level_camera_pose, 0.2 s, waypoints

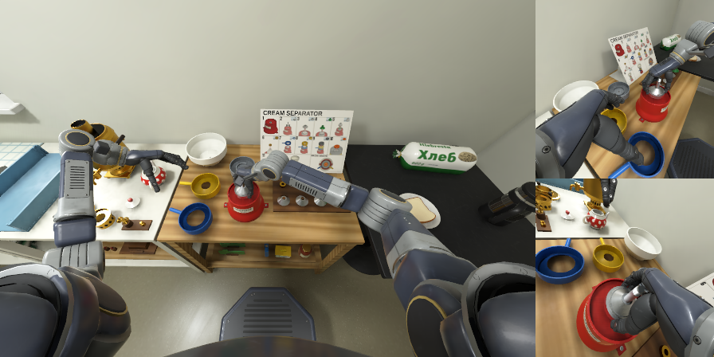R -95 582 398, -16 98 -12, -63 -1 78, 62, tips 14 8 125, 24 85 125, 6 85 125, -10 43 56, -22 42 51. L -330 482 379, 48 82 -31, -55 0 -83, 96, tips 15 12 123, 21 -106 124, 4 -106 125, -13 -107 122, -28 -104 102. Base. Head 0 52. Camera 711, 0 79 61, 100 0 0
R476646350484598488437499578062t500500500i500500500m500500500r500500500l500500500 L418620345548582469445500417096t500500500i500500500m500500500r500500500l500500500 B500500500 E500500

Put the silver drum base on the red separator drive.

R477646349485598487437501578047t501526497i499485499m499486497 E501500
